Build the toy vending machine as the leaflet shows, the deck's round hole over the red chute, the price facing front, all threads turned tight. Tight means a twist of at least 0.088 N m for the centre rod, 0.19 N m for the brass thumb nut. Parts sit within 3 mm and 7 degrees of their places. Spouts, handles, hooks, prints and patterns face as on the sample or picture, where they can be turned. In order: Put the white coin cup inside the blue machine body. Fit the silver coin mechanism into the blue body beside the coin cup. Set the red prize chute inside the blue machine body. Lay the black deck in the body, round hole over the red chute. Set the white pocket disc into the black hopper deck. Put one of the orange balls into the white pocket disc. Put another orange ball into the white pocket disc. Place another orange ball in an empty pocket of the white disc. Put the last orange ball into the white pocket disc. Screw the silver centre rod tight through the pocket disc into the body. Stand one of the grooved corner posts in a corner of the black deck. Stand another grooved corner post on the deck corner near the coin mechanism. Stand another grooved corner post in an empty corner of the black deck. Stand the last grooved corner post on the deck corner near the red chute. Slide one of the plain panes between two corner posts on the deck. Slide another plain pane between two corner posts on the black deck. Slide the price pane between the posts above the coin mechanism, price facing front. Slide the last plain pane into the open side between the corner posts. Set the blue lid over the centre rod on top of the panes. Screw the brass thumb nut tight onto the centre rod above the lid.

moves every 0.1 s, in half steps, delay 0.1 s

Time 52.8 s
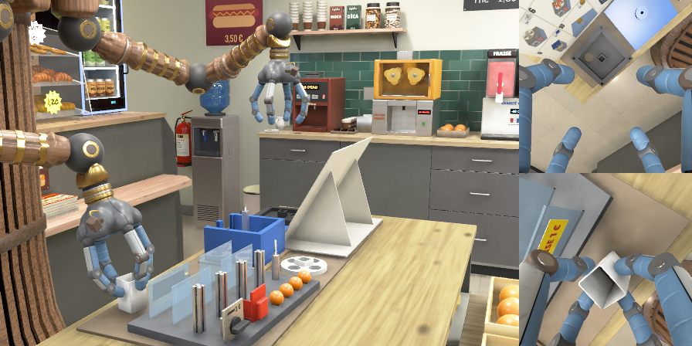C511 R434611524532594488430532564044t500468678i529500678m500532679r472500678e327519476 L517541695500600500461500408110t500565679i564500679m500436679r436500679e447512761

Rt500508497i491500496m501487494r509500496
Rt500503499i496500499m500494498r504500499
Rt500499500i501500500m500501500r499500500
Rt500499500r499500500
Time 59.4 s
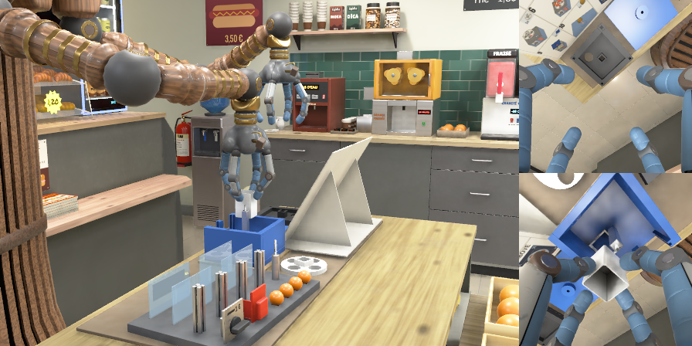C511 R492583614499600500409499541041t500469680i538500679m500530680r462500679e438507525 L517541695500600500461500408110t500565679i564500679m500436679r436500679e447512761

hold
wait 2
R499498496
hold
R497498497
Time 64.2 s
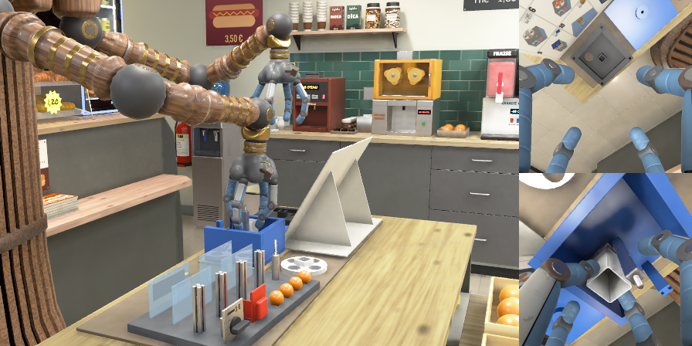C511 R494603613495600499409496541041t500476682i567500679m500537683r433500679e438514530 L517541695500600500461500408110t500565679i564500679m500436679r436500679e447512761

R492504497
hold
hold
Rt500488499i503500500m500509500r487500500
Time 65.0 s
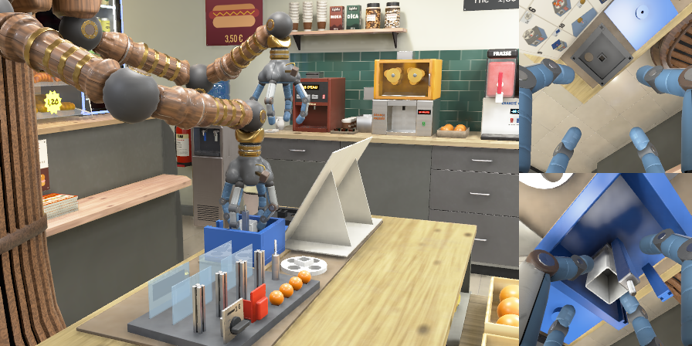C511 R493603613497600500409498541061t500464679i570500679m500545682r421500679e437515528 L517541695500600500461500408110t500565679i564500679m500436679r436500679e447512761

Rt500490500m500508498
Rt500496501m500508498
Rt500501500
R497498497
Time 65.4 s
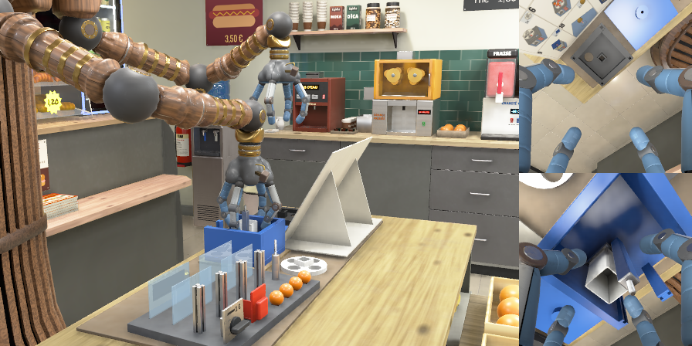C511 R493603613498600500409498541079t500454679i570500679m500553679r420500679e437515528 L517541695500600500461500408110t500565679i564500679m500436679r436500679e447512761

hold
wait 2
Rt500483500i492500500m500507500r518500500
Rt500482501i498500500m500513500r512500500
Rt500480501i504500500m500517500r504500500
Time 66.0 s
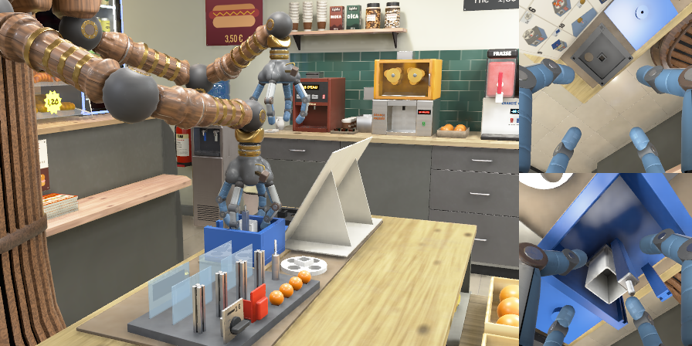C511 R493603613498600500409498541091t500447679i567500679m500558679r428500680e436515528 L517541695500600500461500408110t500565679i564500679m500436679r436500679e447512761

Rt500479500i513500500m500519500r490500500
Rt500477499i517500499m500519499r484500499
Rt500472499i519500499m500519499r482500499
Rt500460497i519500500m500519500r481500500
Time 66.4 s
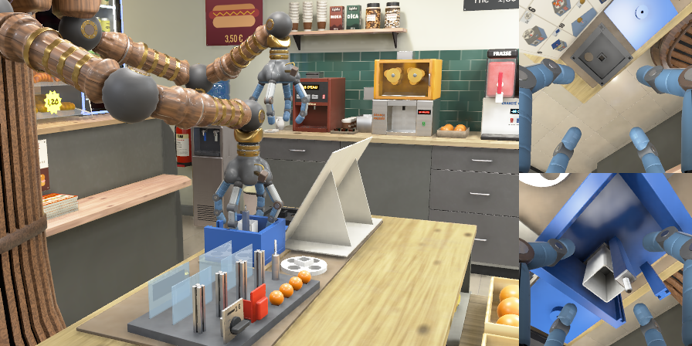C511 R492603614497600500409497541127t500433679i579500679m500579679r420500679e436515528 L517541695500600500462500408110t500565679i564500679m500436679r436500679e447512761

Rt500450493i517500500m500517500r481500500
Rt500444488i518500500m500519499
Rt500451487i523502498m500516499r489500500
Rt500464491i516505498m500505500r496500500 Lt500499500i499500500m500501500r501500500
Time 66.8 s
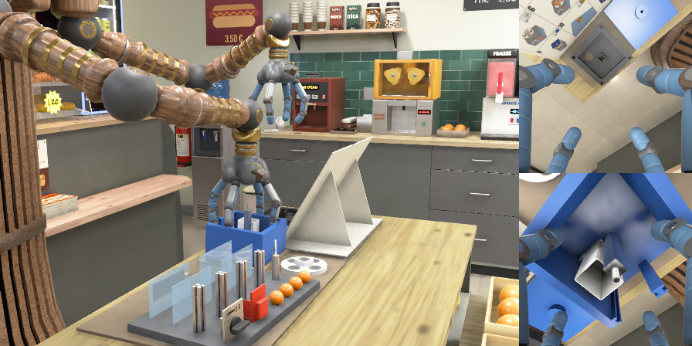C511 R491603615496600499409497541168t500415682i592495681m500602679r400500679e437515529 L516541696500600500462500408110t500565679i564500679m500436679r436500679e447511761

R519492485t500497497i499505497m500488500r508500500 Lt500494500i493500500m500507500r507500500
R519480482t500504496i499506496m500487500 Lt500488500i488500500m500512500r512500500
R516456485t500502497i498504497m500489500r510500500 Lt500488500i488500500m500512500r512500500
R507432490t500494498i494501499m500490500r510500499 Lt500488500i488500500m500512500r512500500
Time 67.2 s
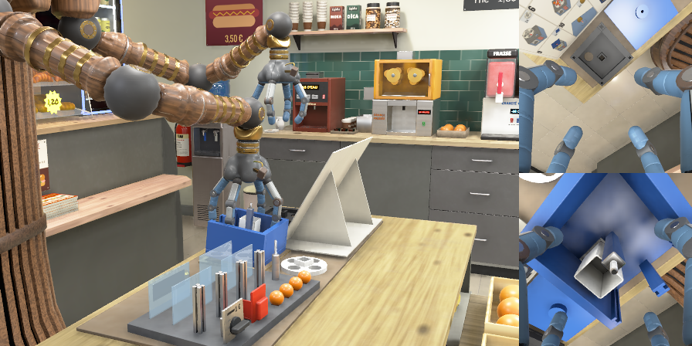C511 R492600614496600500409497541149t500427680i593500680m500595679r405500679e437513528 L517541695500600500461500408094t500557679i557500679m500443679r443500679e447511761

R503426492t500489500i489500500m500488500r511500500 Lt500488500i488500500m500512500r512500500
R496430496501502499500t500499500i489500500m500488500r511500500e509466492 Lt500488500i488500500m500512500r512500500
R495442483500510500500t500504500i489500500m500489500r512500500e503472486 Lt500488500i488500500m500512500r512500500
R495456463500518500500t500506500i489500500m500488500r511500500e491482473 Lt500488500i487500500m500513500r513500500
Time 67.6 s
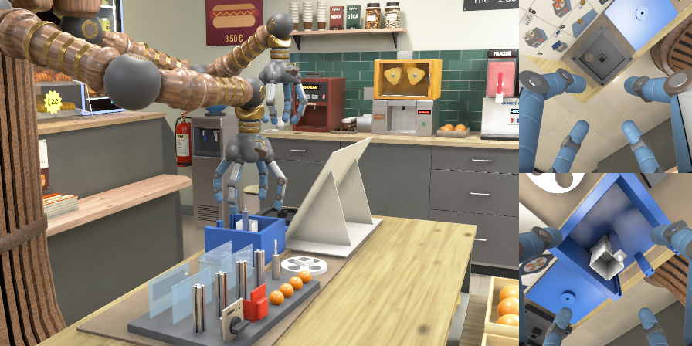C511 R494585612498600500410498543145t500418679i582500679m500583679r417500679e438506524 L517541695500600500461500408066t500542679i543500679m500457679r457500679e447512761

R495472438500532500500t500506500i488500500m500488500r511500500e475494457 Lt500498500i497500499m500503499r503500499
R494486411500546500500t500506500i488500500m500488500r512500500e461504443 Lt500490496i484500494m500516494r516500494
R493496390500556500500t500506500i488500500m500488500r512500500e449514436 Lt500497500i496500500m500504500r504500500
R493500381500562500500t500507500i488500500m500488500r512500500e440516433
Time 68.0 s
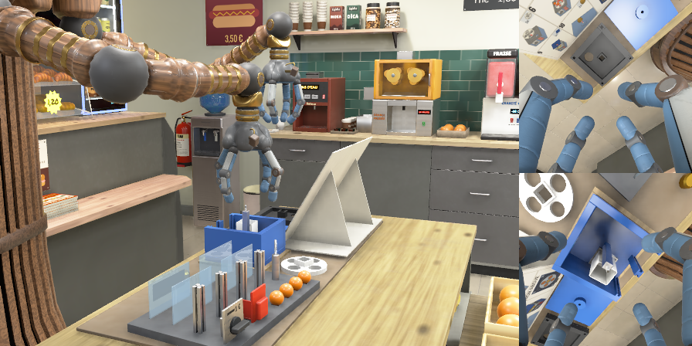C511 R493580597499600501426499567124t500425679i569500679m500569679r431500679e429506510 L517541695500600500461499408043t500532677i531500677m500469677r469500677e447512761

R493504378500566500500t500509500i488500500m500488500r512500500e439514437 Lt500502502i503500502m500497502r497500502
R493506378499566501500t500511500i488500500m500488500r512500500e437516444 Lt500489496i484500493m500516493r516500493
R493506378499566501500t500512500i488500500m500488500r512500500e437516450 Lt500499499i498500499m500502499r502500499
R493508378500564500500t500512500i487500500m500488500r513500500e438514454 Lt500492496i489500495m500511495r511500495
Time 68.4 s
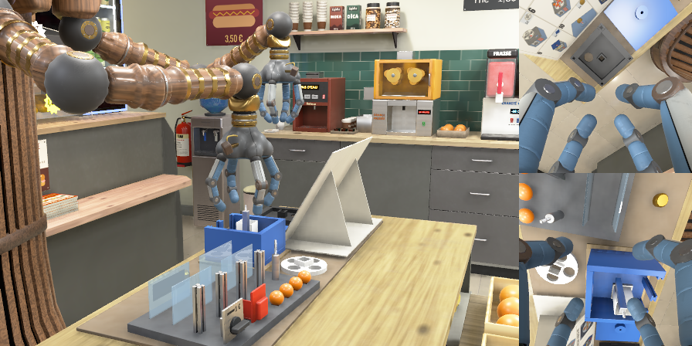C511 R492581570499600501468498595099t500437679i555500679m500555679r445500679e413510496 L517541695500600500461500408031t500526677i524500676m500476676r476500676e447512761

R493510378497564500500t500513500i487500500m500488500r513500500e441514460 Lt500505503i508500504m500492504r492500504
R493508378497566500500t500513500i487500500m500487500r513500500e445514467
R493510378499566501500t500513500i487500500m500487500r513500500e447512471 Lt500505503
R493510378499564501500t500513500i487500500m500487500r513500500
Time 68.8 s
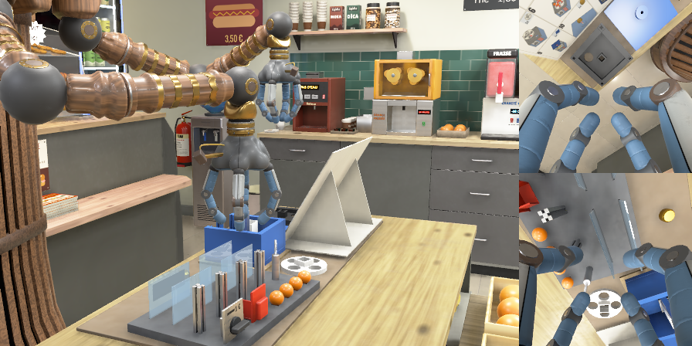C511 R491583542500600501519499598069t500453679i540500679m500541679r460500679e399513487 L517541695500600500461500408038t500529679i528500678m500472678r472500678e447512761

R493510378497564500500t500513500i487500500m500487500r513500500
R495510380497564500500t500513499i488500499m500488499r512500499
R495512380499564499500t500513499i493500499m500493499r507500499e468506487
R493512381499566499500t500505499i496500498m500496498r504500498e473504490
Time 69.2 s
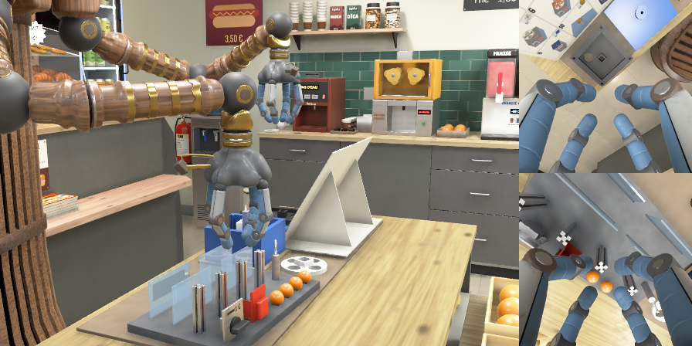C511 R490586515500600501564499577038t500469679i526500679m500526679r474500679e388516483 L517541695500600500461500408040t500530679i530500679m500470679r470500679e447512761

R492518385497562500500t500513494i479500489m500479489r521500489e482508495
R495526394497558500500t500502500i499500500m500498500r501500500e490512501
R497534414497548500500t500502501r498500502e500514506
R495540441497534500500e503516509
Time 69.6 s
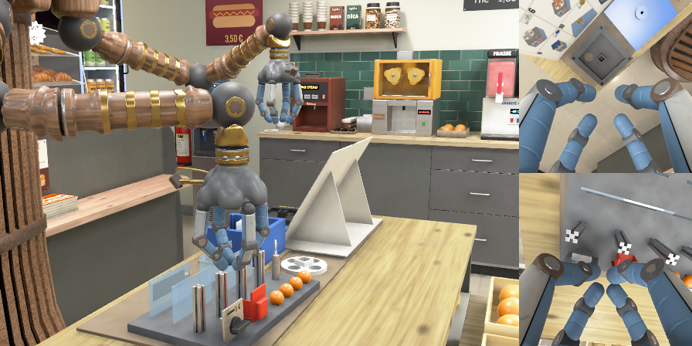C511 R489591490500600501592500539018t500478676i515500675m500516675r484500675e384518482 L517541695500600500461500408040t500530679i530500679m500470679r470500679e447512761

R498536466499518499500t500506497i490500495m500490495r510500495e506514509
R497528486499508499500t500499501i502500501m500502501r499500501
R497516497t500502499i496500498m500497498r504500498
Rt500497503i508500504m500508504r492500504
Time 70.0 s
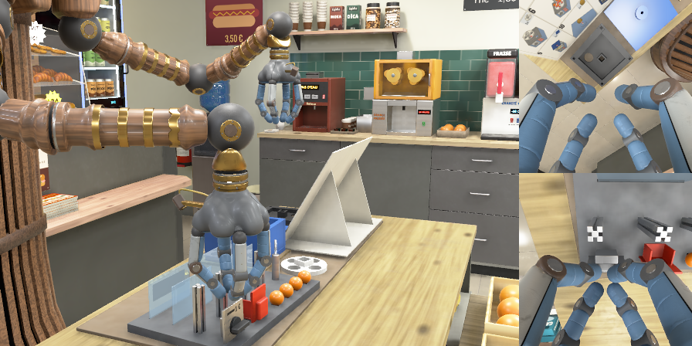C511 R488599483500600501596500527019t500479677i517500676m500517676r483500676e383521483 L517541695500600500461500408040t500530679i530500679m500470679r470500679e447512761

Rt500499501i504500502r495500502
hold
hold
hold
